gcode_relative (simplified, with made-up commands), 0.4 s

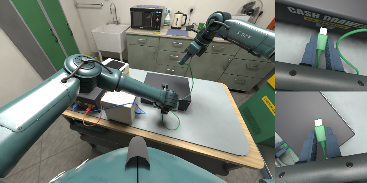R 626 -244 254, 26 27 -93, 73 -68 1, 17. L 470 -144 57, 49 -12 -86, -24 -97 0, 17. Base. Head 0 45. Camera 111 0 540, 71 0 -71, 0 -100 0

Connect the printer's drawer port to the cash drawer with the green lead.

T1 G91 G1 X0.0 Y0.0 Z0.0 A0.0 B0.0 C0.0 S8.9
T2 G91 G1 X6.1 Y-2.4 Z-0.2 A0.0 B0.0 C0.0 S8.9
